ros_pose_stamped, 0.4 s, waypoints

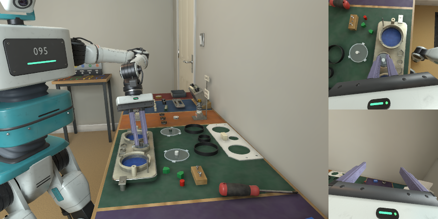R 428 -273 496, 91 41 -7, 42 -90 11, 128. L 388 142 55, 27 -31 -91, -76 -65 0, 21. Base. Camera 737 -504 395, -35 89 -29, 93 36 -3
right_pose: {position: {x: 0.4275, y: -0.2726, z: 0.4962}, orientation: {x: -0.705, y: -0.195, z: -0.673, w: 0.108}}
right_gripper: {position: 0.1280}
left_pose: {position: {x: 0.3879, y: 0.1419, z: 0.0554}, orientation: {x: 0.890, y: -0.407, z: 0.190, w: 0.085}}
left_gripper: {position: 0.0207}
base: {forward: 0.0000, left: 0.0000, turn_left: 0.000}

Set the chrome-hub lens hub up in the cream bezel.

left_pose: {position: {x: 0.3907, y: 0.1407, z: 0.0788}, orientation: {x: 0.925, y: -0.312, z: 0.182, w: 0.113}}
base: {forward: -0.0001, left: 0.0000, turn_left: 0.000}
